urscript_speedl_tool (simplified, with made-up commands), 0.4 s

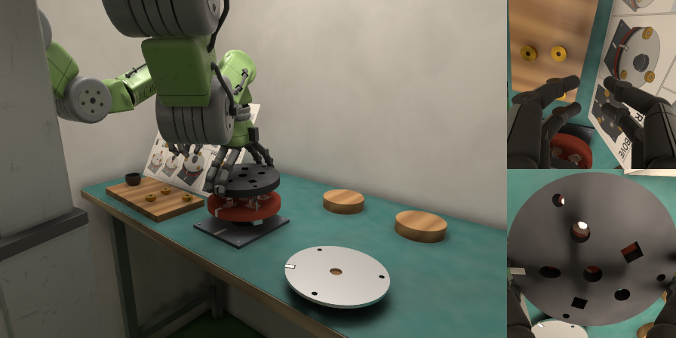R -31 290 822, 4 100 4, 62 -5 78, 126, tips 19 -89 135, 18 94 134, -18 94 134, -18 -92 135. L -200 266 1023, 0 100 0, 52 0 85, 26, tips 18 21 147, 18 -21 147, -18 -20 147, -18 21 147. Base. Camera 406, -1 30 95, 100 2 0

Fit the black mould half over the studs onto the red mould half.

right: speedl(in_tool([-0.002, 0.006, 0.014, 0.04, 0.01, 0.02]), a=5)
right: rq_move(0)
right: set_thumb([0.000, -0.008, -0.003])
right: set_index([0.000, 0.008, -0.004])
right: set_middle([0.000, 0.003, -0.003])
right: set_ring([0.000, -0.008, -0.005])
left: speedl(in_tool([0.000, 0.000, 0.000, 0.00, 0.00, 0.00]), a=5)
left: rq_move(202)
left: set_thumb([0.000, 0.000, 0.000])
left: set_index([0.000, 0.000, 0.000])
left: set_middle([0.000, 0.000, 0.000])
left: set_ring([0.000, 0.000, 0.000])
set_base([0.000, 0.000, 0.000])
